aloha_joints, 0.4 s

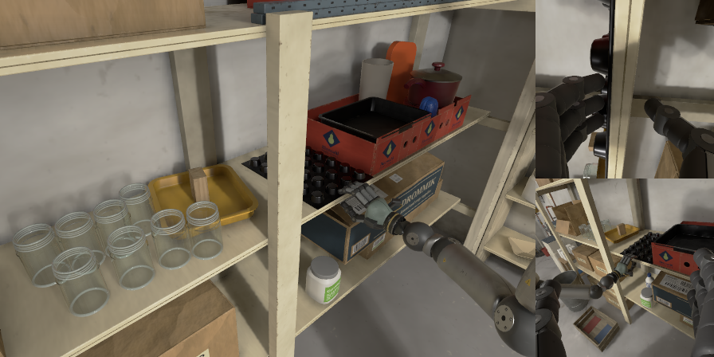R joints 45 45 -18 114 -65 31 165, 484 -60 1351, -2 99 -17, 99 -1 -13, 126, tips 0 -75 145, 23 74 147, 0 74 147, -23 74 147. L joints -19 14 3 96 46 0 19, 475 555 975, 70 71 1, 1 0 -100, 40, tips 0 29 145, 23 -28 147, 0 -28 146, -23 -28 147. Torso joints 877. Camera -403 717 1568, 85 8 -52, 8 -100 -1
[-0.336, 0.239, 0.047, 1.677, 0.802, -0.008, 0.339, 0.31, 0.000, 0.029, 0.145, 0.023, -0.028, 0.147, 0.000, -0.028, 0.146, -0.023, -0.028, 0.147, 0.790, 0.786, -0.317, 1.997, -1.132, 0.543, 2.877, 1.00, 0.000, -0.075, 0.145, 0.023, 0.074, 0.147, 0.000, 0.074, 0.147, -0.023, 0.074, 0.147, 0.877]

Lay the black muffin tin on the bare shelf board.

[-0.353, 0.232, 0.044, 1.697, 0.808, -0.008, 0.333, 0.30, 0.000, 0.027, 0.145, 0.023, -0.026, 0.147, 0.000, -0.027, 0.146, -0.023, -0.026, 0.147, 0.789, 0.786, -0.316, 1.997, -1.131, 0.544, 2.877, 1.00, 0.000, -0.075, 0.145, 0.023, 0.074, 0.147, 0.000, 0.074, 0.147, -0.023, 0.074, 0.147, 0.877]
